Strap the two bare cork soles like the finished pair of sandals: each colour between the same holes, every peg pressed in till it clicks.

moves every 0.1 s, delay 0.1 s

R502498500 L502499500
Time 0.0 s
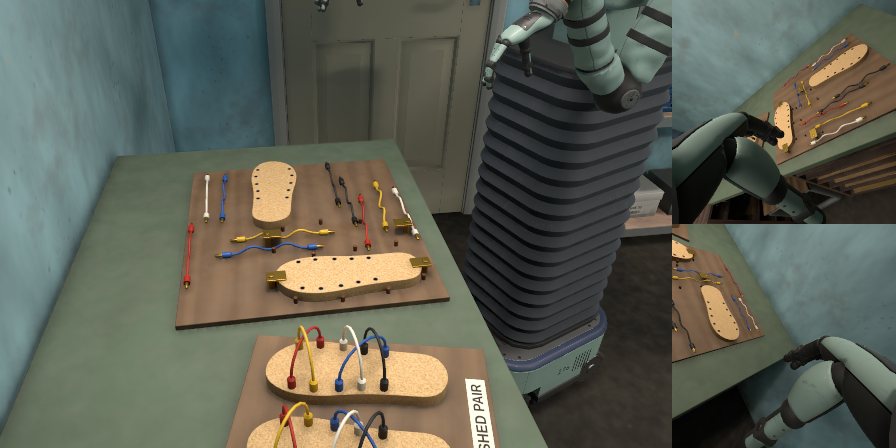C534 R502577588500600500413500451081t513490603i518589604m503590605e547564662 L576588499500600500587500549080t513510603i518411604m503411605e639603520

B503501495
B511503483
R500499498 L500499498 B521506467
B529508452
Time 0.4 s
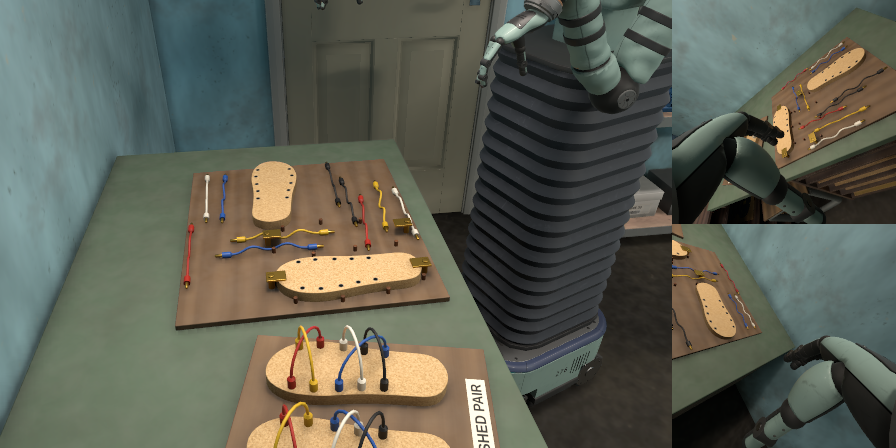C534 R501577594500600500410500456081t513490603i518589604m503590605e548564663 L570588500500600499590501544080t513510603i518411604m503411605e632603517

B536510442
B541511436
B542511434
B539510437
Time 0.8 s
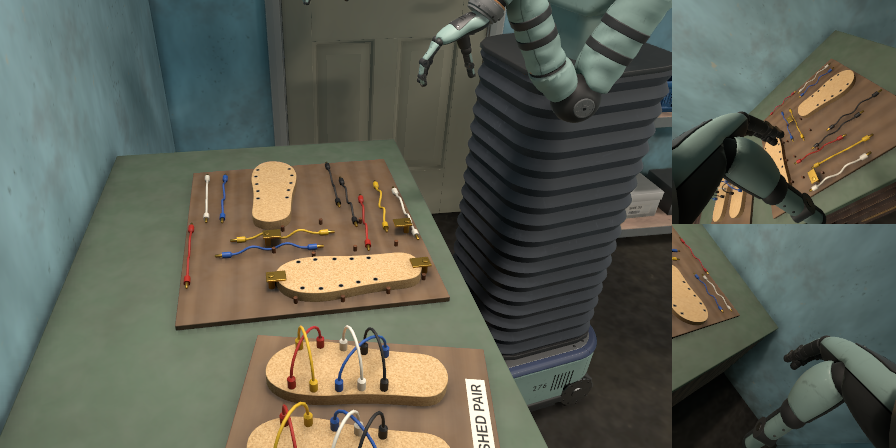C534 R491577606501600500403501474081t513490603i518589604m503590605e553564668 L541589501500600500597500526080t513510603i518411604m503411605e607603507

B534509445
B527507456
B518505471
B507502488
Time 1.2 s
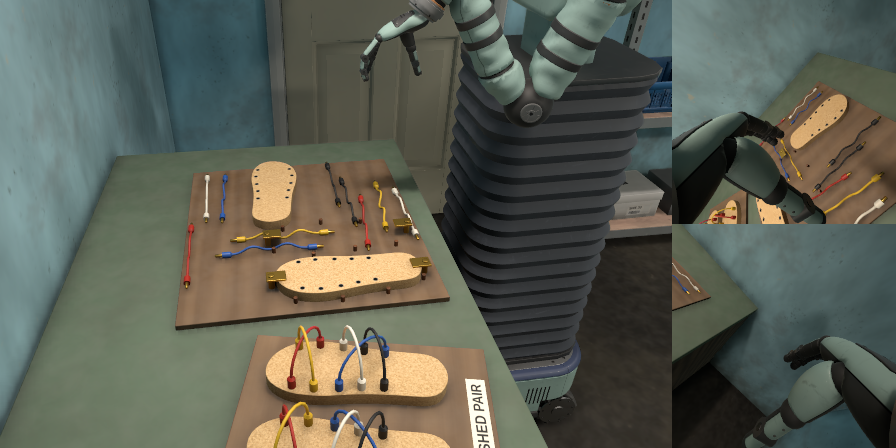C534 R487578618501600500401501488081t513490603i518589604m503590605e558564670 L522589507501600500599499512080t513510603i518411604m503411605e589603505

hold
hold
hold
hold
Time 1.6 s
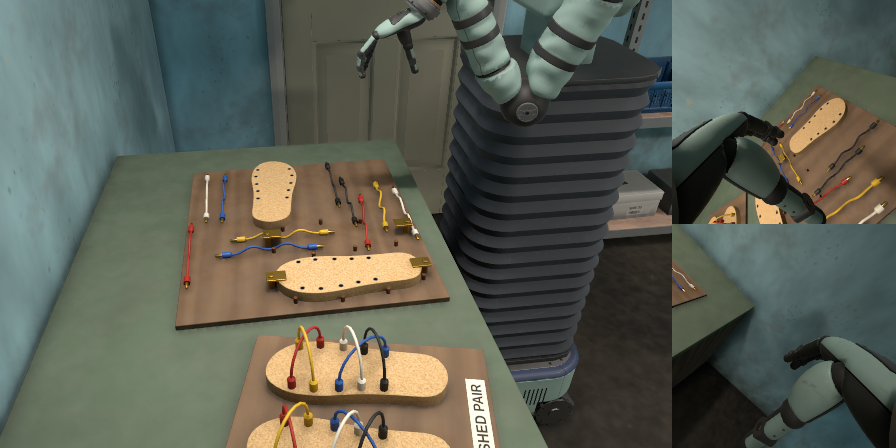C534 R489577619500600500401500488081t513490603i518589604m503590605e558564670 L524588508500600500599500512080t513510603i518411604m503411605e589603504

hold
hold
hold
hold
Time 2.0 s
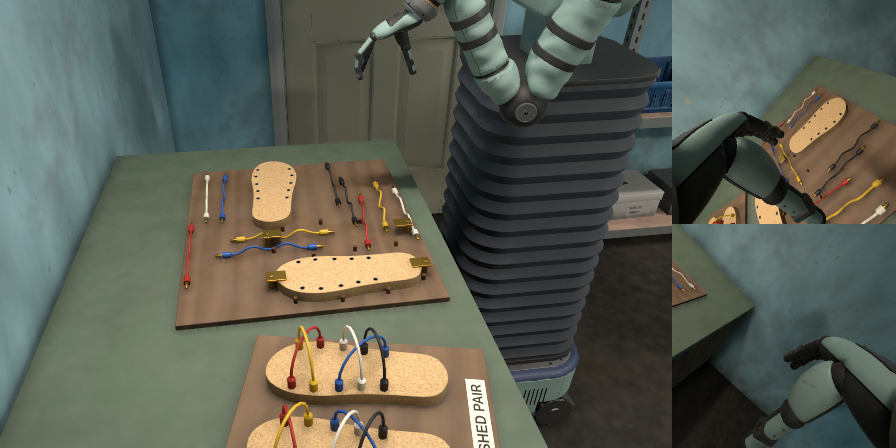C534 R487578619501600500401501488081t513490603i518589604m503590605e558564670 L522589508500600500599500512080t513510603i518411604m503411605e588603504

hold
hold
Le497500484
Le494500466
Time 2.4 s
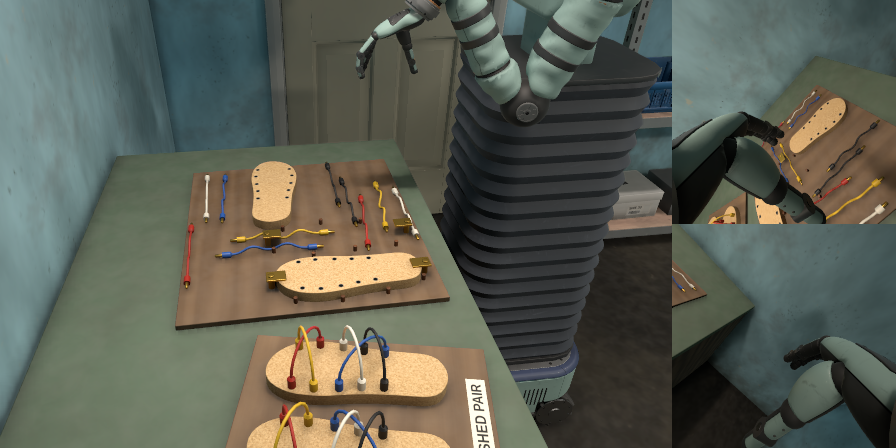C534 R488577619500600500401500488081t513490603i518589604m503590605e558564670 L523588508500600500599500512080t513510603i518411604m503411605e588603501

Le492497458
Le491493454
Le489488450
Le487482446
